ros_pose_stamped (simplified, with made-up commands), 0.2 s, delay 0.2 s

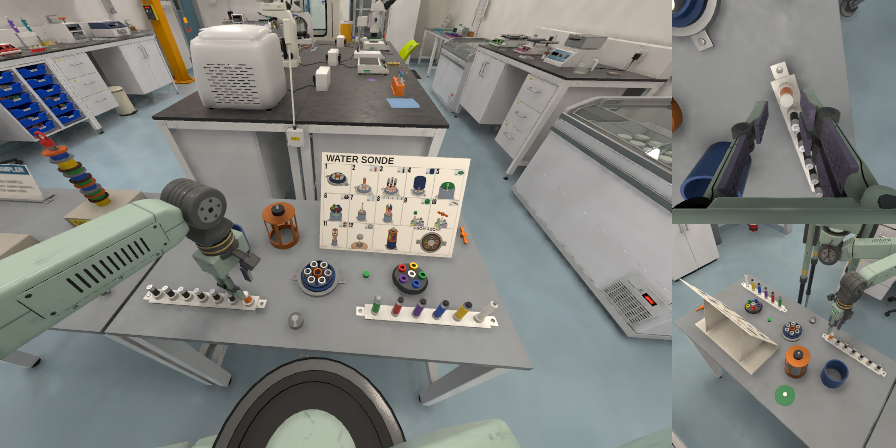R 558 132 105, 0 0 -100, -80 60 0, 33. Base. Camera 235 -20 581, 68 -17 -71, -24 -97 0
pose: {position: {x: 0.5577, y: 0.1323, z: 0.1045}, orientation: {x: -0.446, y: 0.895, z: 0.000, w: 0.000}}
gripper: {position: 0.0335}
base: {forward: 0.0000, left: 0.0000, turn_left: 0.000}

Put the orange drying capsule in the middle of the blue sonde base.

pose: {position: {x: 0.5576, y: 0.1388, z: 0.0796}, orientation: {x: -0.474, y: 0.881, z: -0.001, w: 0.000}}
base: {forward: -0.0001, left: 0.0001, turn_left: 0.000}
